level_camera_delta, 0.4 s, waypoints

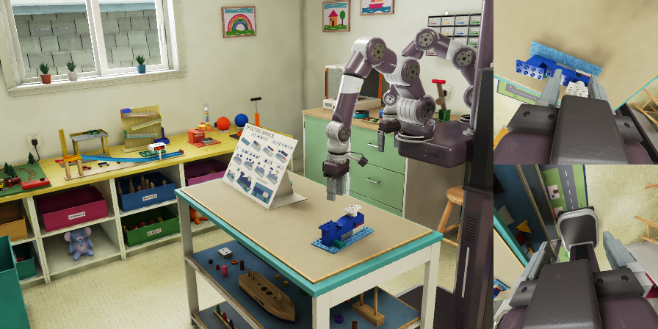R 612 565 1908, 0 100 0, 85 0 53, 94. L 276 579 1413, -4 100 2, 62 1 78, 49. Base. Camera 731, -2 31 95, 100 5 0

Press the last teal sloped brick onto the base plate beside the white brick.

R500500500500500500500 L478510654504481504500 B500500500
